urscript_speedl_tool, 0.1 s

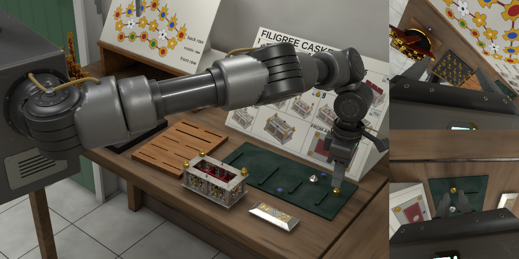R 344 736 978, -1 100 0, -47 -1 -88, 22. L -221 500 1484, 0 100 0, 98 0 -20, 110. Base. Camera 788, 0 52 85, 100 -1 0

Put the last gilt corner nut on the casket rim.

speedl(in_tool([0.001, -0.001, 0.012, 0.00, 0.00, 0.00]), a=5) # right
rq_move(205) # right
speedl(in_tool([0.000, 0.000, 0.000, 0.00, 0.00, 0.00]), a=5) # left
rq_move(0) # left
set_base([0.000, 0.000, 0.00])
